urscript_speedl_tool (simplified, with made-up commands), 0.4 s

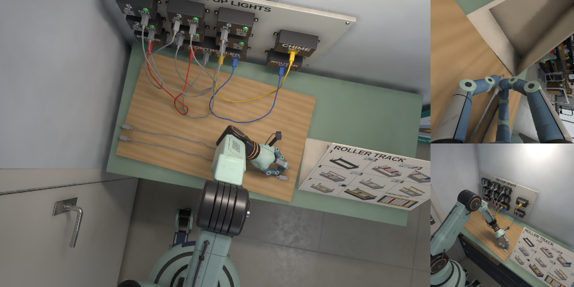R 267 1112 9, 78 55 -30, -7 -41 -91, 5, tips 0 -14 146, 3 2 140, -10 10 146. Base. Camera 2015, 2 100 8, 100 -2 0

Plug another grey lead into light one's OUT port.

speedl(in_tool([0.043, 0.019, -0.157, 0.26, 0.21, -0.32]), a=5)
rq_move(255)
set_thumb([0.000, 0.000, 0.000])
set_index([0.000, 0.000, 0.000])
set_middle([-0.003, -0.003, 0.000])
set_base([0.000, 0.000, 0.000])
